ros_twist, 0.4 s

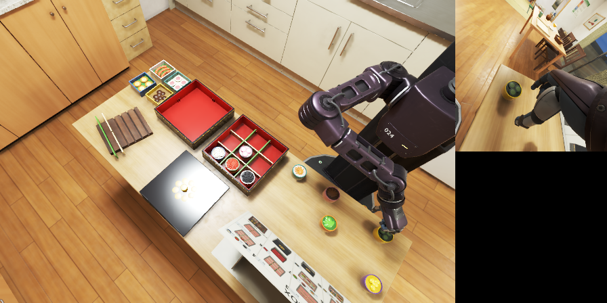R 315 170 105, 0 -1 -100, 8 100 -1, 43, tips 13 2 105, 13 77 105, 5 37 62, -8 34 55, -17 33 50. Base. Camera 824 19 879, -27 -38 -89, -83 56 2

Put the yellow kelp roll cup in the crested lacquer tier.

twist: {linear: {x: -0.044, y: 0.101, z: -0.058}, angular: {x: -0.01, y: 0.01, z: 0.09}}
gripper: {position: 0.043}
thumb: {thumb_x: 0.000, thumb_y: 0.000, thumb_z: 0.000}
index: {index_x: 0.000, index_y: 0.000, index_z: 0.000}
middle: {middle_x: 0.000, middle_y: 0.000, middle_z: 0.000}
ring: {ring_x: 0.000, ring_y: 0.000, ring_z: 0.000}
little: {little_x: 0.000, little_y: 0.000, little_z: 0.000}
cmd_vel: {linear: {x: 0.000, y: 0.000}, angular: {z: 0.000}}
